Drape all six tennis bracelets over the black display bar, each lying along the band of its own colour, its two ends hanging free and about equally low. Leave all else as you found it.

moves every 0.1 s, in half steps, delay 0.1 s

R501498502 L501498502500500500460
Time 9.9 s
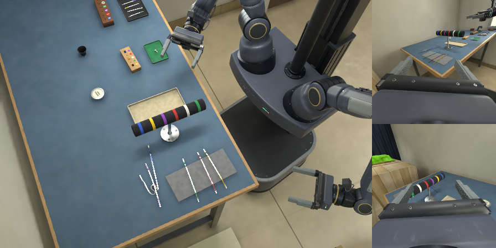C563 R494796466464507407407496536110e548724542 L590816359404507528528520594110e657746383

R498500514 L491502508499500496460
R497500532 L481506515498500491460
R492498548 L463510529496500484500
R492498558 L447516541496500476460
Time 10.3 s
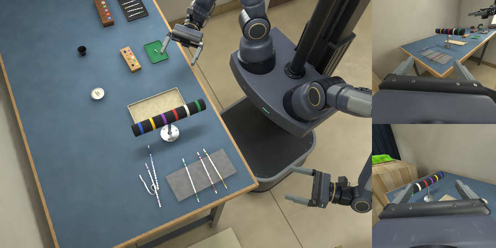C563 R493796472464507407407496536110e550724543 L586818362405514527530520593089e655743385

R490500564 L434522548496500470460
R490500564 L430524548495500467460
R490500564 L429524550495500467460
R490500564 L431524551495498467472
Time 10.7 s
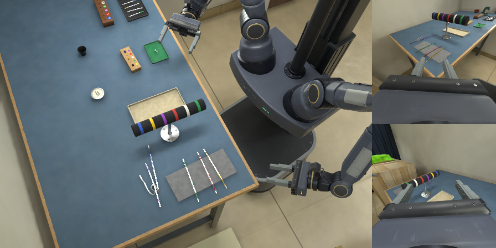C563 R491796486464507407407496536110e551724543 L570824372411537527534515593031e648736390

R490500564 L429524552493498467500
R490498562 L431524551493500467500
R492498556 L432524549495500467500
R493500546 L431526551495498465500
